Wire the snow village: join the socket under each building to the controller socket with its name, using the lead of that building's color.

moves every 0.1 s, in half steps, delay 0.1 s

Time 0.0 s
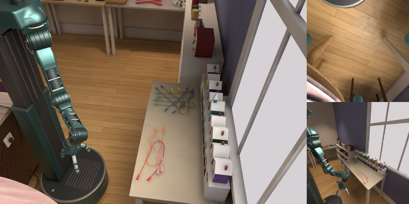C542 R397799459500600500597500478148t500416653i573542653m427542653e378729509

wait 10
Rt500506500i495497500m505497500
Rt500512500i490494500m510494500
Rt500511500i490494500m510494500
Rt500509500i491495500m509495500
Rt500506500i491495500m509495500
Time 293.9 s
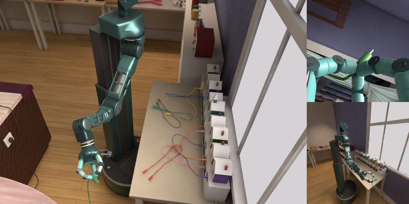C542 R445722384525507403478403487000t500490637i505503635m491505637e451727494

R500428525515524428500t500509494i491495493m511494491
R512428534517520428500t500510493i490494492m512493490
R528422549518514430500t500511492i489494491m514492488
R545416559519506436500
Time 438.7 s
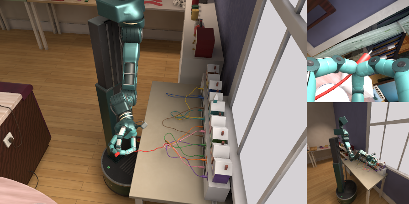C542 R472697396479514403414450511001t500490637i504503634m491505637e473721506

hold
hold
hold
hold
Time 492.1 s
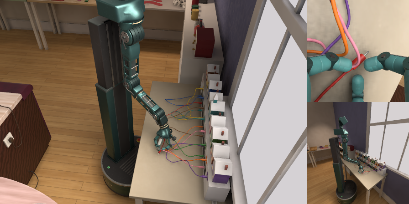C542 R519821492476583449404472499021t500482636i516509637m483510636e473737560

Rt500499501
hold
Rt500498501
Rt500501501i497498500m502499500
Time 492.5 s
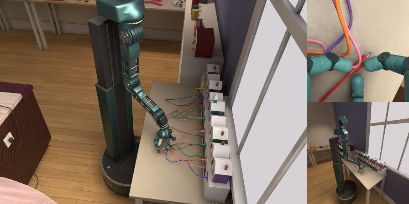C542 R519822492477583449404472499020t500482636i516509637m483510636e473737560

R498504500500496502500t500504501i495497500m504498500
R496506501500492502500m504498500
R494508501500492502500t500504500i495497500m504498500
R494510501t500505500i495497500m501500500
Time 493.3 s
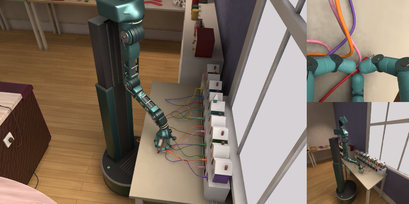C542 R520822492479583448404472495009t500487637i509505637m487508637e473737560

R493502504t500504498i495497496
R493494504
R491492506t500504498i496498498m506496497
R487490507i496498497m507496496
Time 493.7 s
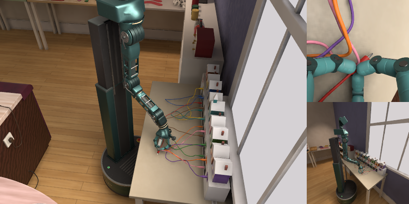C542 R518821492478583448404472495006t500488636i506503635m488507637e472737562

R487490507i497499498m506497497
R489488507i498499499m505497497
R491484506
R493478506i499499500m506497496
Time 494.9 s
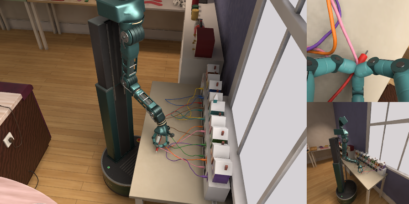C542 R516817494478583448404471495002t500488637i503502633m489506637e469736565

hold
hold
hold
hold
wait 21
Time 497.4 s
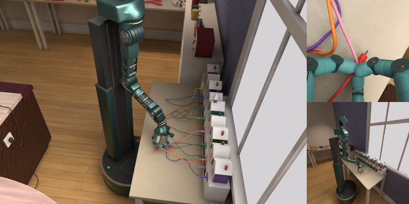C542 R516817494478583448404471495002t500488637i503502633m489506637e469736565

hold
R494508518500504500500
R492516533500508500500
R491524529500508500500
R490530517
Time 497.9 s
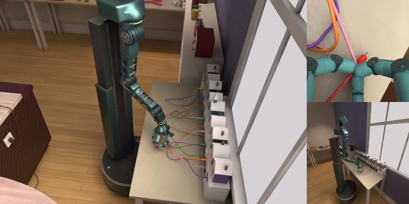C542 R516818497477583448404472498002t500487638i503502633m489506637e467736565

R488524511
hold
hold
Rt500503498i502501502m501499499
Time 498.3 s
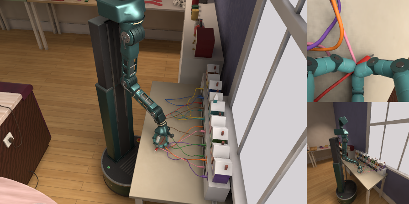C542 R516821497477582448404472499002t500487638i503502633m490506636e468736564

Rt500505496i499499500m504497497
Rt500507495i497499499m506497496
Rt500505495i501500499m503498497
R488506509t500500497i508504501m497502499
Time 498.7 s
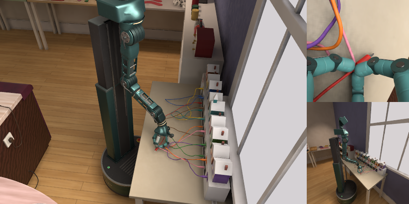C542 R516821497477582448404472499003t500486638i503502634m491505636e468736564

Rt500496498i512507502m494504500
Rt500497498i511506502m493504501
Rt500499498
Rt500501498
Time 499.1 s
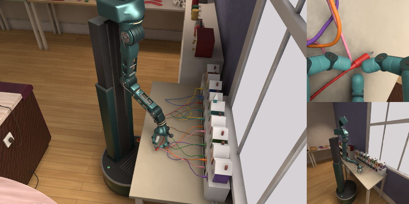C542 R515821498477583449404472499020t500479638i514508636m485509636e468736564

Rt500502497
Rt500503497
hold
Rt500504498
hold
Rt500505498
hold
Rt500505498
Rt500505498
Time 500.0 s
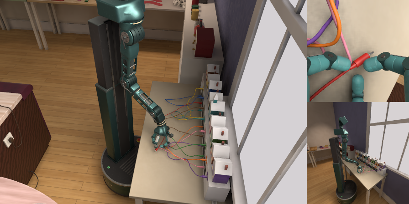C542 R516821498477583449404472499021t500480637i516509636m484509636e468736564

R493504506t500505498
hold
R493498506t500506497
R491490506
R491486506
R493488506
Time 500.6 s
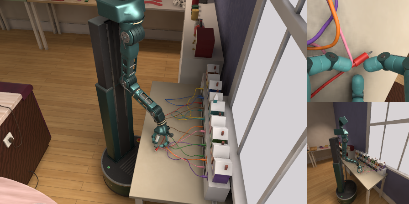C542 R515820498476583449404472499020t500482637i516509636m484509636e467736565

R495492505
hold
hold
R495502503
hold
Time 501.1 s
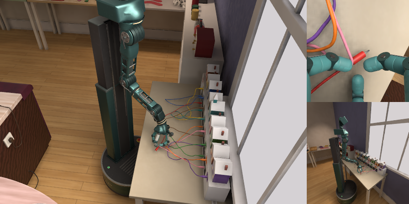C542 R515818498476583449404472499020t500482636i516509636m484509636e467736565

R496502501t500504498
R506502490
R515500478t500503498
R524496465
R529490458
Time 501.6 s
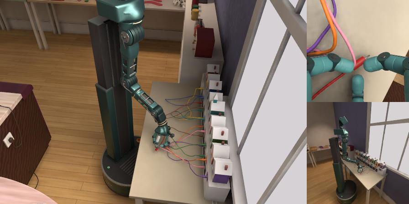C542 R517819495476583449404472499018t500485635i516509636m484509636e469736564

R524480463t500497501
R516470473500504500500t500497502
R506460490500508500500t500496502
R499458506500510500500
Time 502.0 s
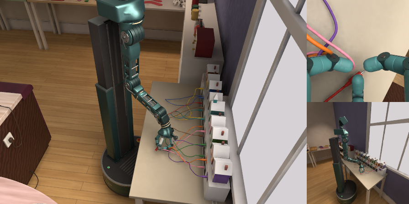C542 R521814489475583450404471501020t500482636i516509636m484509636e473737560

R490468527500512500500
R485480541500518500500
R479498548500522500500
R479512548500522500500t500501500
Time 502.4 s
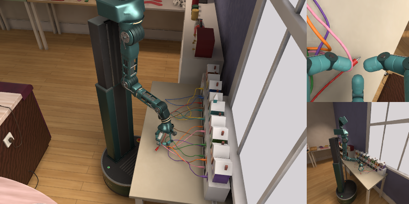C542 R519808495470583453405472511021t500480637i516509636m484509636e470736562

R484518537500518500500
R493516522500514500500
R498510509
hold
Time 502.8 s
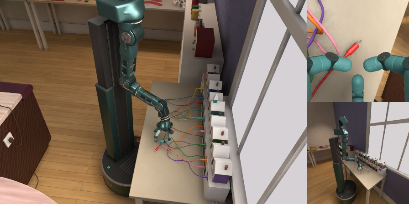C542 R516812502465583457407472522021t500481637i516509636m484509636e467736563

hold
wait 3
R498500500
hold
hold
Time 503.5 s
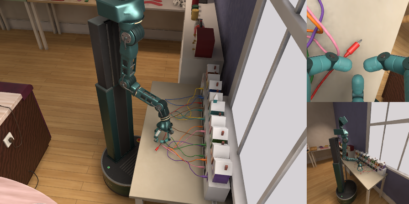C542 R516812502465583457407472522021t500481637i516509636m484509636e467736563

hold
R490506500500494500500
R479514499500488500500
R476524494500486500500
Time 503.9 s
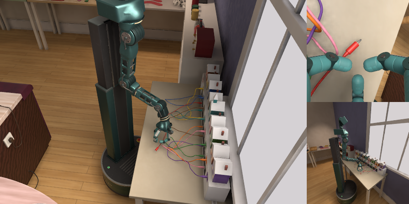C542 R514813502466583455406472518021t500481637i516509636m484509636e465736564

R479530489500488500500
R486530487500492500500
R497524488
R507516488
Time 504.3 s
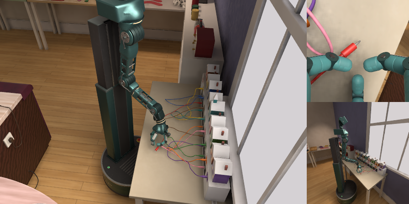C542 R511818499469583453405472513021t500481637i516509636m484509636e466736566

R512512489
R514506490
R513504493
R509508496
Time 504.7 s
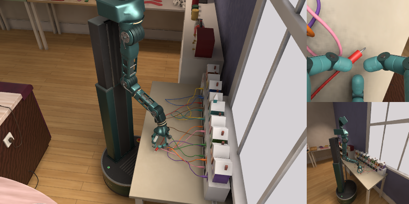C542 R513820497469583453405472513020t500482636i516509636m484509636e469736563

R505512497
R502510500
Rt500497502
Rt500496503
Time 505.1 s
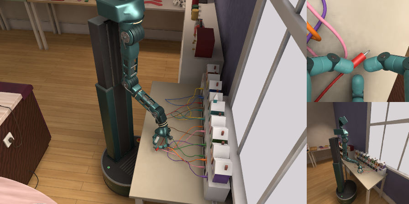C542 R515821497469583453405472513019t500484634i516509636m484509636e470736562

hold
Rt500495504
hold
Rt500495504
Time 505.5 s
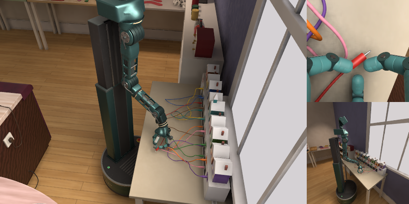C542 R515821497470583453405472513020t500482635i516509636m484509636e470736562

Rt500496504
Rt500496505
hold
hold
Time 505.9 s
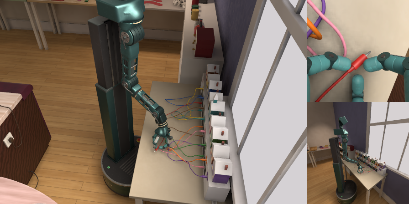C542 R514822497470583453405472512022t500480638i516509636m484509636e470736562

R494504501
R490504502t500499501
R483504506t500499500
R480504509t500500499
R480504509t500501499
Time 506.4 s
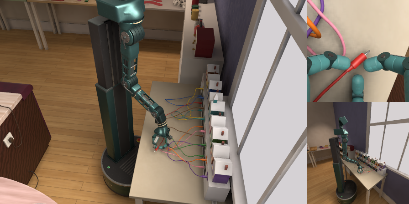C542 R514821497470583453405473513023t500479639i516509636m484509636e469736563

R483504508t500502499
hold
Rt500503499
hold
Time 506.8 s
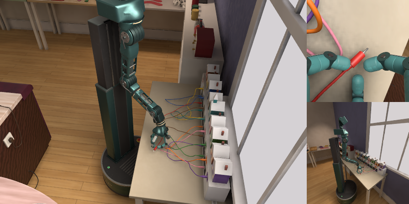C542 R511822498470583453405473513022t500479638i516509636m484509636e468736564

Rt500503498
hold
hold
Rt500502499
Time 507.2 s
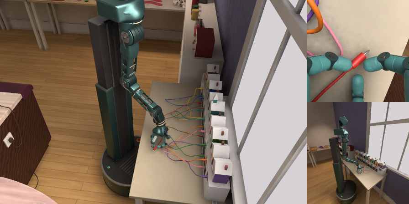C542 R511822498470583453405472513021t500481636i516509636m484509636e468736564

hold
hold
Rt500501500
hold
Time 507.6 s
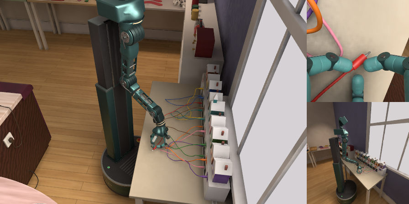C542 R511822499469583453405472513020t500482636i516509636m484509636e468736564

hold
R500504500500504500500t500504500i497498500m503498500
R503506497500510500500i496498500m504498500
R503506497t500504500i496498500m504498500
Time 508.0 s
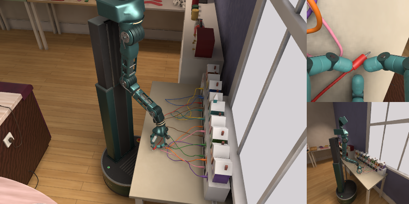C542 R511822499469583454405472514019t500483636i515509636m484509636e468736564

R501506498t500504501i496498500m504498500
Rt500503501i496498500m504498500
Rt500504501i496498500m504498500
Rt500499500i499500500m501500500
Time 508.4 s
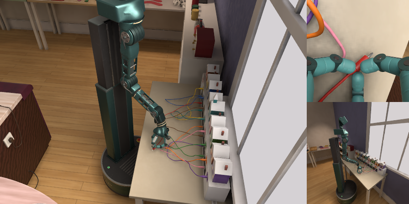C542 R512822499468583455405473517009t500487636i511506636m489507636e469736563

Rt500503498i496498498m504498497
R498498499t500504497i495497497m505497496
R498488499
R498476499
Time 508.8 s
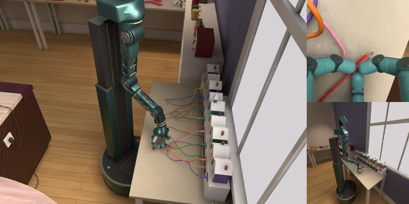C542 R512822499468583455405472517006t500488636i508505635m489506636e469736563

R500468498t500505497m506497496
R500476500i498499499m506496496
Rt500504497
hold
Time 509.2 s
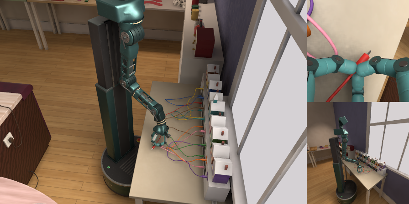C542 R511817499467583455405472517002t500489636i506503633m490506636e467736565

Rt500505497i497499499
hold
hold
hold
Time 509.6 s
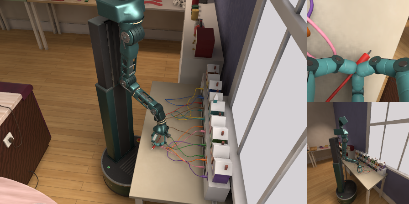C542 R511817498467583455405472517002t500489636i505503634m490506636e467736565

hold
hold
hold
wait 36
R502494501499500502500
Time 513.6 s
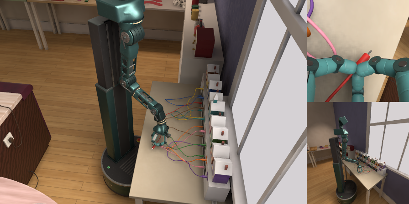C542 R511817498467583455405472517002t500489636i505503634m490506636e467736565

R506466509501494514500t500507496i495497497m509495494
R513434519502486526500m510495493
R517406537504480532500t500508495i494496496m510494492
R519394553504476534500t500509494i492496495m512493491
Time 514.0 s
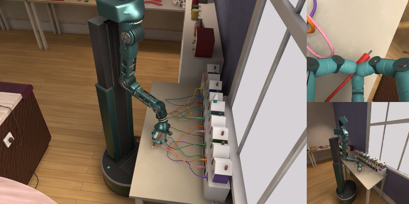C542 R513808501461579453409461511002t500490637i505503634m491505637e465736563

R524390566504472532500t500510493i491495493m513492489
R532394572504470526500m514492489
R544404580504466517500t500511492i491495492
R553414588507460513500
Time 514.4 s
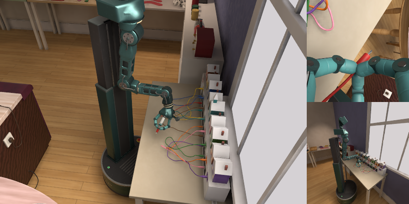C542 R517789512456573447417445494001t500490637i505503634m491505637e464736560

R555428598509454510500
R552438604511450510500
R549452614513446509500
R542466621515440509500
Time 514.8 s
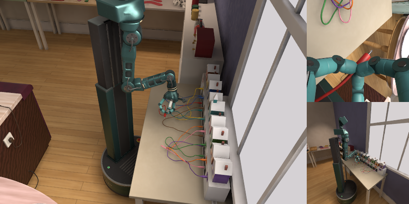C542 R530772534472573438429440462001t500490637i505503634m491505637e471737555

R537476627514438507500
R536482629514438507500
R534484630514440505500
R534488630513442501500
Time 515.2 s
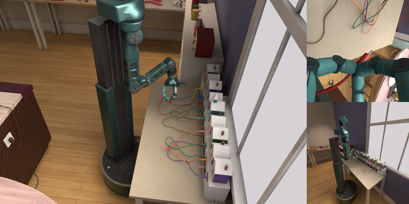C542 R538767560495578437456442432001t500490637i505503634m491505637e479737557

R536492629514444499500
R536496629516446496500
R540500628515448494500
R541504626513450493500
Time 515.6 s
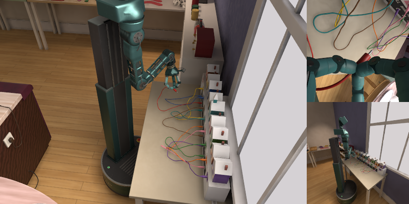C542 R544765583517582445481448417001t500490637i505503634m491505637e485737562

R545510625515454492500
R547516624515458492500
R552522621514462490500
R556528618516464488500
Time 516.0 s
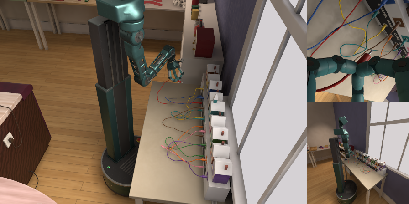C542 R554767608537584461507455411001t500490637i505503634m491505637e492735571

R563534612516468488500
R572538602515472486500
R585542586515476484500
R595542569514482482500
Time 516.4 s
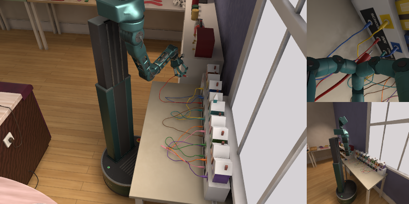C542 R566773632551583478524462411001t500490637i505503634m491505637e499731580

R594536547512488483500
R588530530512492483500
R574522515509496485500
R559516506507498488500
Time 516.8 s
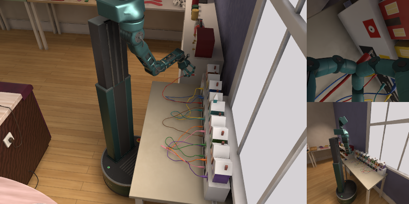C542 R585780643562578489528465411001t500490637i505503634m491505637e508726586

R535508500504500491500
hold
Rt500508495i494497496m510494492
hold
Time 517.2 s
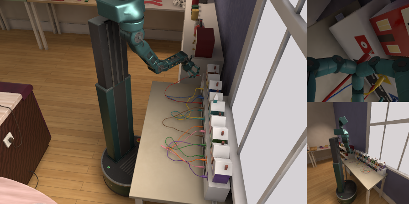C542 R593782644566574492526466410001t500490637i505503634m491505637e512723588

hold
Rt500508494
R502502500
R500510500e502510500
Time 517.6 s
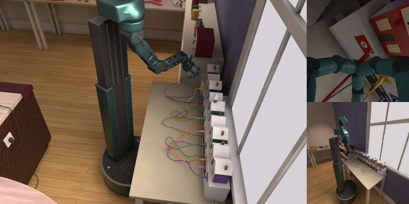C542 R593782644566574492526466410001t500490637i505503634m491505637e512723588

R500526500m511494492e500526500
R500542500e500540500
R500544500e500546500
R500536500e500542498
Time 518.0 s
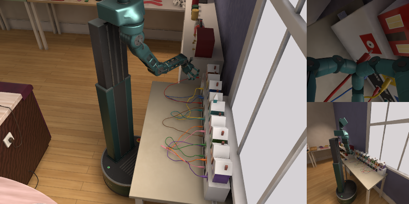C542 R593789644566574492526466410001t500490637i505503634m491505638e512728588

R500522500e500526498
hold
hold
hold
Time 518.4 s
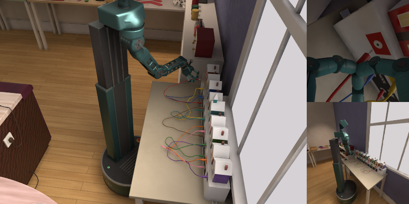C542 R593792644566574492526466410001t500490637i505503634m491505638e512733588

hold
R512498499500502502500
R524498498500504502500
R524498498
R516502496502502500500
